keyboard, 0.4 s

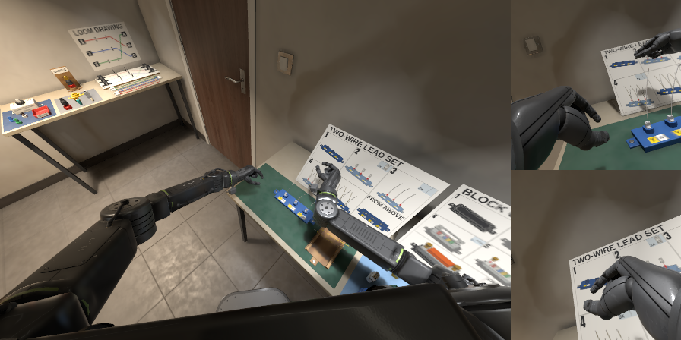R 256 501 430, -24 27 93, 87 -36 32, 6, tips 12 26 105, 13 52 106, 6 37 62, -8 34 55, -18 33 50. L 19 602 436, 69 73 0, -51 48 -71, 8, tips 13 -24 105, 13 -54 105, 5 -37 62, -8 -34 55, -18 -33 50. Base. Camera 696, 0 77 63, 100 0 0

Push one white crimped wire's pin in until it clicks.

R> a1 f9 x1
